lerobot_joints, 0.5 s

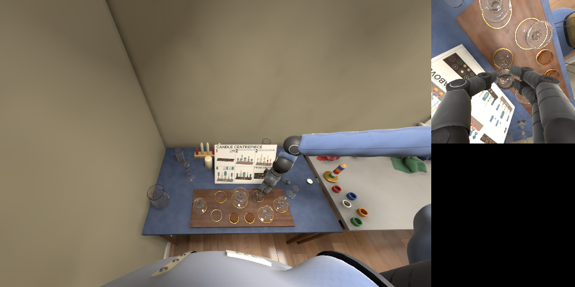R joints 82 59 -117 124 -58 -21 6, 529 -304 169, 4 9 -100, -80 60 2, 22, tips 0 -21 176, 15 22 178, -15 24 177. Torso joints 908. Base. Camera 136 -9 983, 68 0 -74, -1 -100 0
{"j1.pos": 82.2, "j2.pos": 58.5, "j3.pos": -116.6, "j4.pos": 123.7, "j5.pos": -57.8, "j6.pos": -20.9, "j7.pos": 5.7, "grip.pos": 14, "thumb_x.pos": 0.0, "thumb_y.pos": -21.3, "thumb_z.pos": 175.6, "index_x.pos": 15.2, "index_y.pos": 21.6, "index_z.pos": 177.6, "middle_x.pos": -15.2, "middle_y.pos": 23.8, "middle_z.pos": 177.4, "t1.pos": 908.5, "forward.pos": 0.0, "left.pos": 0.0, "turn_left.pos": 0.0}

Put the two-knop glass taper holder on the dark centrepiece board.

{"j1.pos": 81.9, "j2.pos": 58.2, "j3.pos": -116.9, "j4.pos": 123.1, "j5.pos": -58.6, "j6.pos": -21.1, "j7.pos": 5.7, "grip.pos": 4, "thumb_x.pos": 0.0, "thumb_y.pos": 0.5, "thumb_z.pos": 165.7, "index_x.pos": 15.2, "index_y.pos": 2.9, "index_z.pos": 170.7, "middle_x.pos": -15.2, "middle_y.pos": 4.9, "middle_z.pos": 170.5, "t1.pos": 908.5, "forward.pos": 0.0, "left.pos": 0.0, "turn_left.pos": 0.0}
